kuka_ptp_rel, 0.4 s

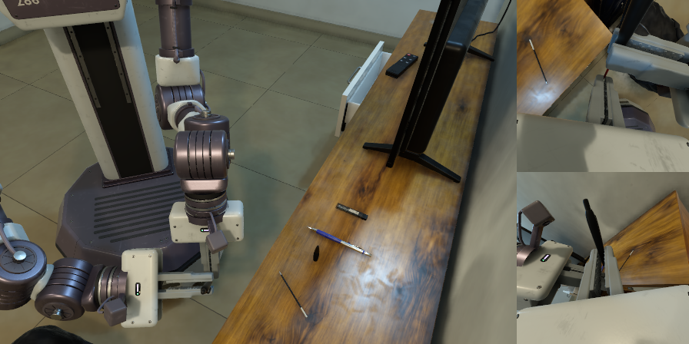R joints 38 2 -42 41 -44 32 43, 570 157 140, 24 97 0, 76 -19 -62, 8. L joints 12 -8 6 104 -21 -96 0, 529 155 91, 33 -8 -94, -25 -97 0, 2. Torso joints 500. Camera 864 140 664, -68 20 -70, 28 96 0

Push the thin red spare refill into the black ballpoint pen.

R: GRIP(0.0)
L: PTP_REL {A1 1.59, A2 -0.19, A3 -0.14, A4 -0.44, A5 0.23, A6 -1.18, A7 0.04}
L: GRIP(0.0)
